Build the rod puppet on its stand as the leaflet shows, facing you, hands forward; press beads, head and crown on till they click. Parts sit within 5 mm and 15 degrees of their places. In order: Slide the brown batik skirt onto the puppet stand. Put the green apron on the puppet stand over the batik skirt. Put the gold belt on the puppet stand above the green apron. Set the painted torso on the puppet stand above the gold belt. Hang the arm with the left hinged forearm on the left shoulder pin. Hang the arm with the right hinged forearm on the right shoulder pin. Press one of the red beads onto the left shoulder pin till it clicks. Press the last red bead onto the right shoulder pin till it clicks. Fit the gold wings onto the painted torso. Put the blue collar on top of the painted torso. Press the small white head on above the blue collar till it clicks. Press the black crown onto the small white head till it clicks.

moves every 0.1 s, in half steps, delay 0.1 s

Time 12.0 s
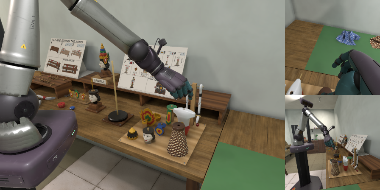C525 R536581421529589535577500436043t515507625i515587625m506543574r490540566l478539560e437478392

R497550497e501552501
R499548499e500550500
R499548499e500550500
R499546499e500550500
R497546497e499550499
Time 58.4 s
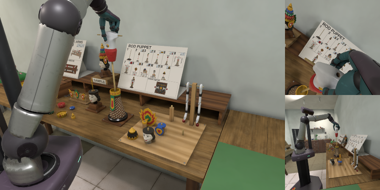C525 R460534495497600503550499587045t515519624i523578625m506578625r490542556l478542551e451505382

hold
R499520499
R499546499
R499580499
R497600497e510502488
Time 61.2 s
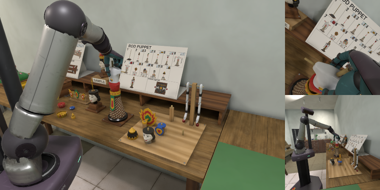C525 R460578495497600503550499587050t515516624i524580625m506581625r490542556l478542551e454507381

R499488499t500498500i500499500m500499500r500500503l500498504
R500472497i500499500r500499504l500499503e504502496
R503450494r500500505l501498506
R506434492r500499505
R510432490r500500503l500500503
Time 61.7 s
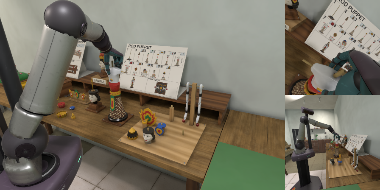C525 R460574495497600503550499587053t515513624i524581625m506581625r490542560l478540555e454507380

R512446489r500500502l500500502
R510466490r500500502l500500502
R506482495
Rr500499501
Rr500499501
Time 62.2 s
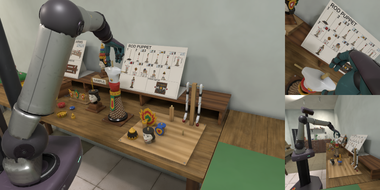C525 R463564493497600503550499587053t515513624i524581625m506581625r490541565l478539559e453505377

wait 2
Rt500499500i500501500m500499500
Rt500494501i498508502m499490497
Rt500485501i495516501m499471479
Rt500479499i494520498m500466460
Rt500482498i494515497m501477458
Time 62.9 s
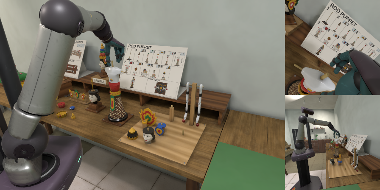C525 R463563493497600503550499587059t515502626i520594627m505558611r490540566l478539559e453506377

Rm501492476
Ri498503499
Rm500500495
hold
R509498495t500515501i500484501
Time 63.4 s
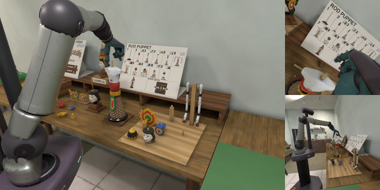C525 R463563493497600503550499587071t515488623i515605624m506543577r490540566l478539559e453506377

R527496491499500499500t500516502i500482502
R557496485t500514501i500486501
R588496478t500511500i500487500e537516487
R611498473t500510500i500489500e549522482
R621500469t500510500i500489500e552526482
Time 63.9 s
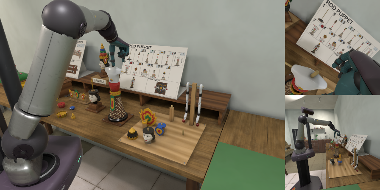C525 R474563491498600502550499587040t515508625i515582626m506543574r490540566l478539559e459508375

R626500470t500510500i500495500e553528486
R627500472t500499500i500499500e554532491
R628500473t500503499i500493499e554538496
R627500475499502499500i500497500e554542502
R625502476t500505500
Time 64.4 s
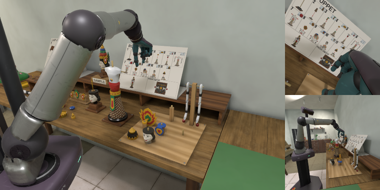C525 R503563485497600502549499587026t515517624i515572625m506543574r490540566l478539559e471515373

R625504476500500497500t500506499i500495499
R625508476500500497500t500502500i500501500
R624514475
R623522473500500497500
R618534471500500497500e550564519
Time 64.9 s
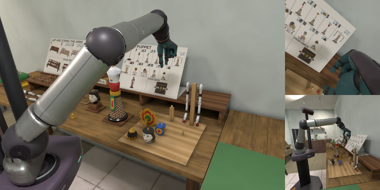C525 R528565481498600502550499587021t515521624i516572625m506543574r490540566l478539559e479524375

R610546471
R594556472500500497500
R572560474499500496500
R542552483
R520536489500500497500
